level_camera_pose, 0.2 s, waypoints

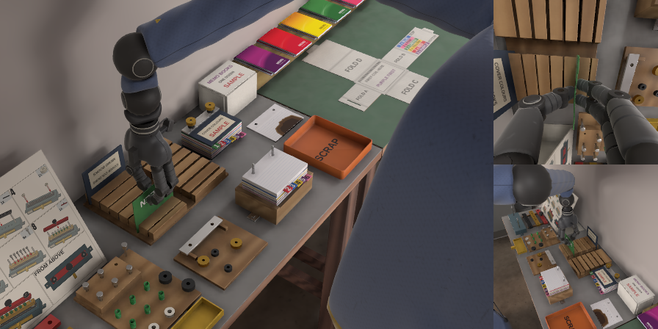R -206 1139 1159, 0 100 -1, 81 -1 -59, 0, tips 0 -11 176, 15 9 178, -15 8 178. Base. Camera 2028, 0 67 74, 100 0 0
R449785540500600499581499441000t500500500i500500500m500500500 B500500500

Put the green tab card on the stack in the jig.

R448785540500600499580500440000t500526485i500479490m500479489
